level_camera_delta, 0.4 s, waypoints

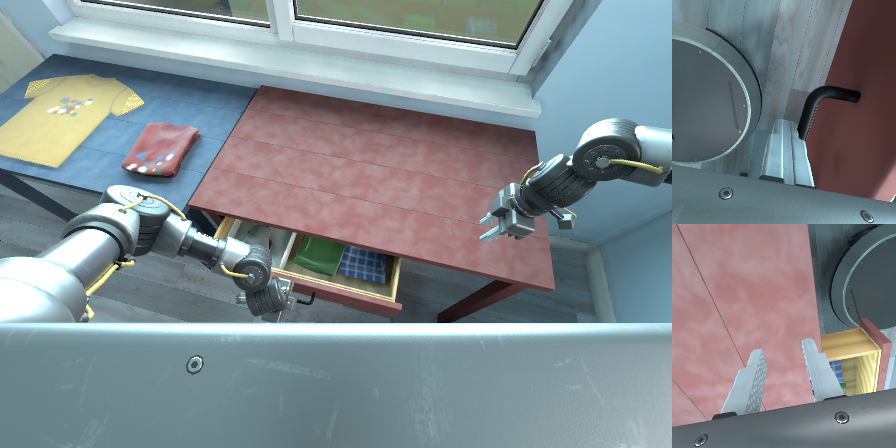R 372 602 314, -16 99 4, -24 0 -97, 36. L -148 822 185, 4 99 15, 25 -16 96, 0. Base. Head 0 61. Camera 1515, 0 88 48, 100 0 0

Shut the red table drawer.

R500501501 L522504587529499492500 B500500500 E500500
